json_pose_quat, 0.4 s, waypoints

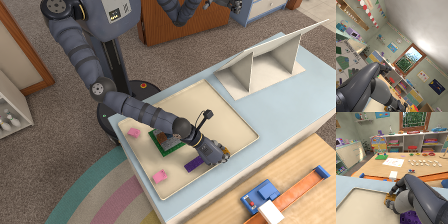R 798 -91 835, 21 62 -76, 95 -32 0, 6, tips 15 30 124, 16 59 126, 6 44 73, -10 40 65, -21 39 58. L 485 212 1166, 52 -86 -1, -84 -51 -18, 96, tips 15 12 123, 21 -106 124, 4 -106 125, -13 -107 122, -28 -104 102. Camera 906 -481 1662, -40 38 -84, 72 70 -3
{"right": {"position": [0.798, -0.091, 0.835], "rotation": [0.203, -0.761, -0.546, -0.285], "gripper": 0.006, "thumb": [0.015, 0.030, 0.124], "index": [0.016, 0.059, 0.126], "middle": [0.006, 0.044, 0.073], "ring": [-0.010, 0.040, 0.065], "little": [-0.021, 0.039, 0.058]}, "left": {"position": [0.485, 0.212, 1.166], "rotation": [0.288, 0.585, -0.405, 0.641], "gripper": 0.096, "thumb": [0.015, 0.012, 0.123], "index": [0.021, -0.106, 0.124], "middle": [0.004, -0.106, 0.125], "ring": [-0.013, -0.107, 0.122], "little": [-0.028, -0.104, 0.102]}}

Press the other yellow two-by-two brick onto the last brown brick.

{"right": {"position": [0.798, -0.091, 0.840], "rotation": [0.205, -0.761, -0.546, -0.284], "gripper": 0.000, "thumb": [0.016, 0.042, 0.121], "index": [0.018, 0.048, 0.121], "middle": [0.006, 0.044, 0.069], "ring": [-0.010, 0.040, 0.061], "little": [-0.021, 0.040, 0.055]}, "left": {"position": [0.485, 0.211, 1.166]}}
